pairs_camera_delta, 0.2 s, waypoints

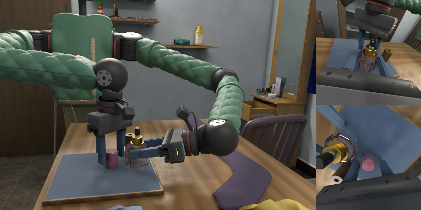R -121 132 673, -2 98 22, -63 16 -76, 53. L -50 114 663, -97 16 19, 15 -21 97, 55. Base. Camera 324, 2 -98 -22

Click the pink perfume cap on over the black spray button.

R: position x=-1 y=+1 z=+0 grip=-40 | L: position x=+0 y=+1 z=+0 rotation rx=-0.1 ry=+0.0 rz=+0.0 grip=-10 | base forward=+0 left=+0 turn_left=+0.0
